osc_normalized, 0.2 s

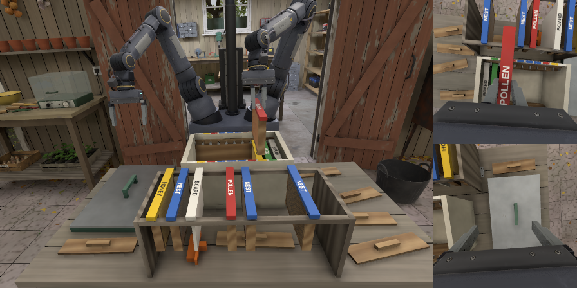R 405 -409 343, 26 0 -97, 0 -100 0, 110. L 427 85 395, 34 0 -94, 0 -100 0, 25. Base. Camera 1251 -23 639, -90 -6 -43, -4 100 -5

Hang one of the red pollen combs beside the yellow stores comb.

[0.000, 0.000, 0.000, 0.000, 0.000, 0.000, -1.00, -0.200, -0.110, -0.066, 0.000, 0.000, 0.000, 1.00, 0.000, 0.000, 0.000]
